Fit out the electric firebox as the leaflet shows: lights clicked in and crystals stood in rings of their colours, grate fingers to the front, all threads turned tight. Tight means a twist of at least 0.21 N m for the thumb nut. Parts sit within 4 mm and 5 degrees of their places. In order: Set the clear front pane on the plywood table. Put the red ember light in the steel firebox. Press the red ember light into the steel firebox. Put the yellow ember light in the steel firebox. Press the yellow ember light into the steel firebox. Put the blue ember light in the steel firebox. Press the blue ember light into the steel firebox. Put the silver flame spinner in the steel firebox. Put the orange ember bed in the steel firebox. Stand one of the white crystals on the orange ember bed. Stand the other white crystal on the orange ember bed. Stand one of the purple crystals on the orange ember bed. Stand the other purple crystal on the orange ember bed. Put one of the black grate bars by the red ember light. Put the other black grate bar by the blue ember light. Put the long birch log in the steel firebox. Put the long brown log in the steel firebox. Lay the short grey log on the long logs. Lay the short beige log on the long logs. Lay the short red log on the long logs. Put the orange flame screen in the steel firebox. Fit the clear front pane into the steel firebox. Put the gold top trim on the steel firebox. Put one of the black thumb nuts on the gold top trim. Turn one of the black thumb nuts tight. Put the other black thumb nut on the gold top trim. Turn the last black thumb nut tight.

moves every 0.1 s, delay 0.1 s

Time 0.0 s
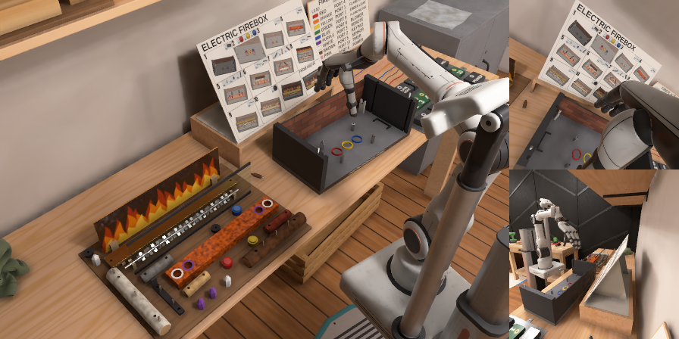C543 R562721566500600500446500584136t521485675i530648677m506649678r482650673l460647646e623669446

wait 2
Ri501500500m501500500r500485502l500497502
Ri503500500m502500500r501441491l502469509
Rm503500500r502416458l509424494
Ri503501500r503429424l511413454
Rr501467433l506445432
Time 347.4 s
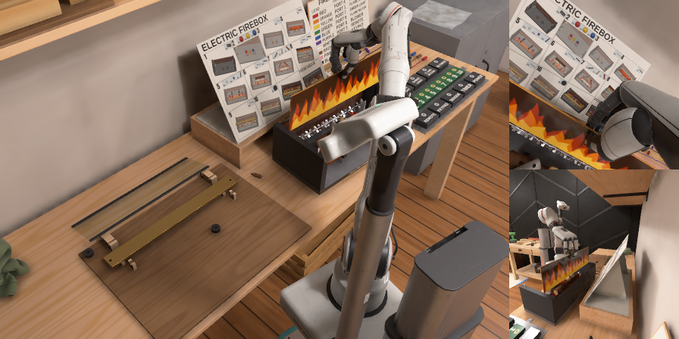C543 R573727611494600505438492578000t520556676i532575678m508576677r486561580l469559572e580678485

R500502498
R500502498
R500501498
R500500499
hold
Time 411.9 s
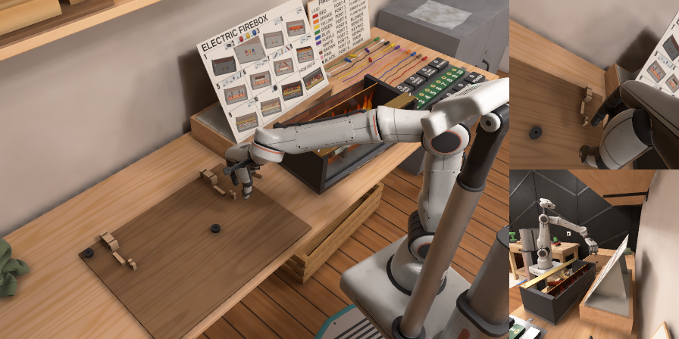C543 R486765510501600500454500589024t522534677i522598678m509562605r486557594l470555585e604669463

R464525475499502501500
R471530481500502501500
R478533485
R488532492
R497525497
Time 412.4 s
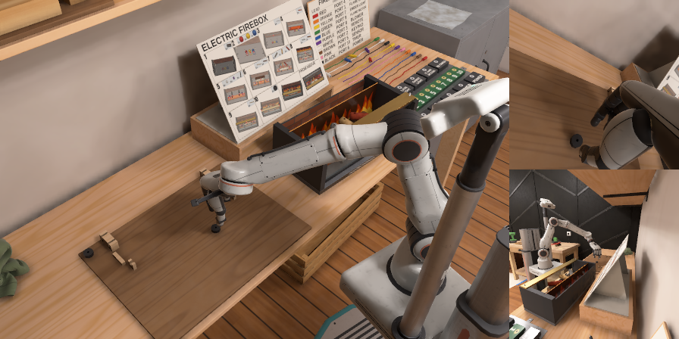C543 R469781498501600500457501590024t522534677i522598678m509562605r486557594l470555585e583675463

R501514500
hold
hold
hold
hold
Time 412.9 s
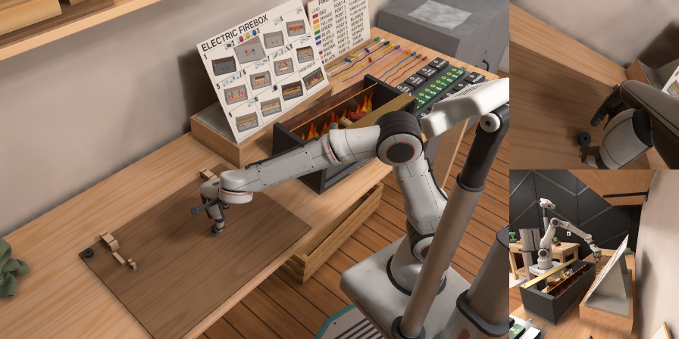C543 R469786498500600500457500590024t522534677i522598678m509562605r486557594l470555585e580676463

hold
hold
R502499501
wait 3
R501503500t500502500
R501508500500501500500t500510498i500494499m500500499r500500498l501500499
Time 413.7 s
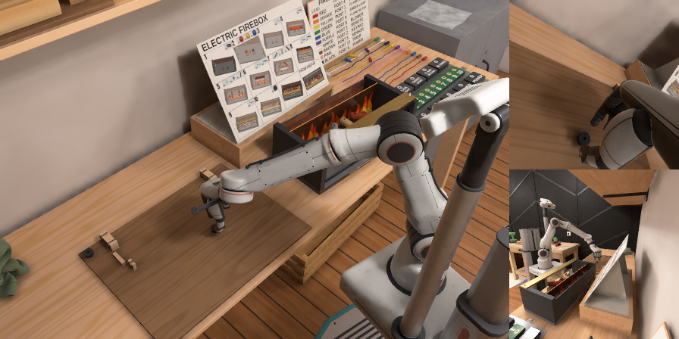C543 R469786498500600500457500590024t522534677i522598678m509562605r486557594l470555585e580676463

R502511500t500503500i500499500m500500501r500501500l501500500
R502510500t500505499i500497499m500500499r500500499
R501509500t501513497i501487497m500500496r500501497l500501497
R501509500t500501500i499500500m500501500r500500501l499500500
R501505500t500507499i500493499m500500499r500500498l500500498
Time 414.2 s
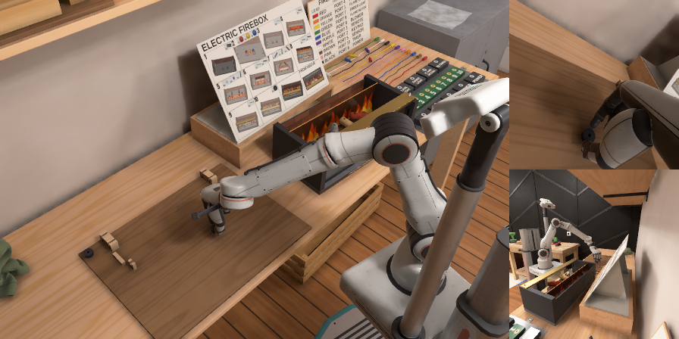C543 R469792498500600500458501591009t522546675i522590676m509562603r486557592l470556583e578677463

Rt499490502i499506502m500500503r500500502l500499502
Rr500500501l501500501
R501500500t499490502i499505502
Rt500497500
Rt501501500i499500500
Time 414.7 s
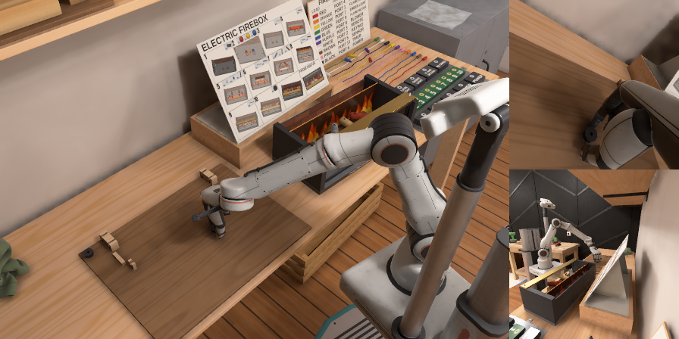C543 R469793498500600500458500591022t521535677i521596679m509562605r486557594l470556584e577678463

Rt501508500i500494500
Rt500506500i500493500
Rt500506500i501493500
Rt500505499i501492499
Rt500505500i501492500
Rt500501500i500496499
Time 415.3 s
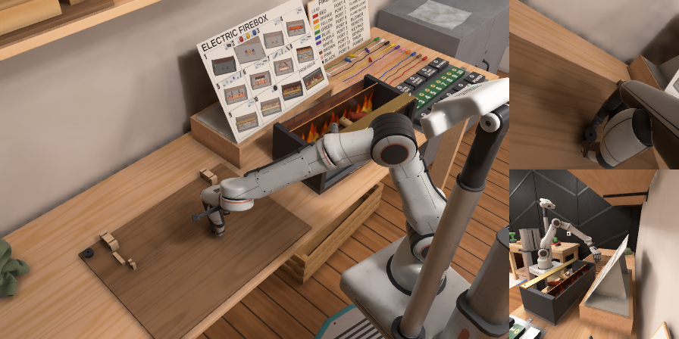C543 R469793498500600500458500591012t521543677i522590679m509562605r486557594l470556584e577678463

Rt501505498i501493497m500500498r500500498l500500499
Rt501510497i502490496m500499495r500500496l501500496
R501496500t501511497i501490497r500500496
R501489500m500500495r500500496l501501496
R501480501m500500495r500500496l501501496
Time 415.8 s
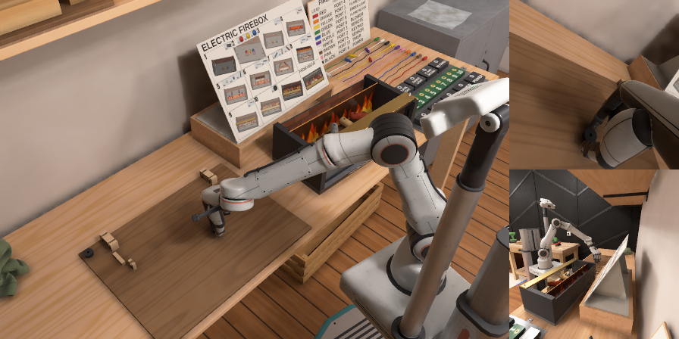C543 R469793498500600500458500591010t521543677i522587678m509561601r486557590l470556581e577678463

R503472501r500500496
R507464504m500500496r500501496l500501497
R514457509m500500496r500501496l500501497
R522453515
R530458521m500500496r499501496l500501497
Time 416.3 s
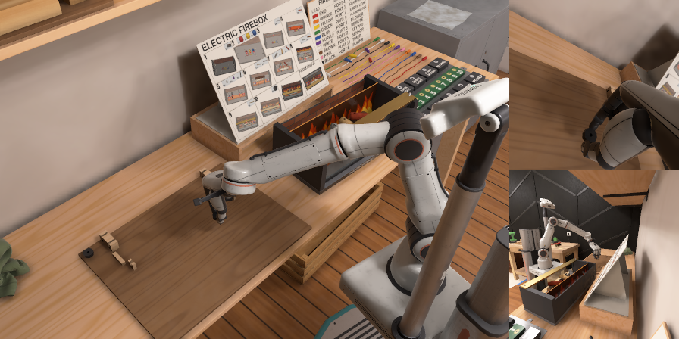C543 R472777500500600500458500591010t521543677i522587678m509562595r486558584l470558576e586674463

R536466526
R540475528499501500500m500501497r499502498l500501498
R542481529
R544485531500501499500m500502498r500502499l500501499
R544487532501501499500
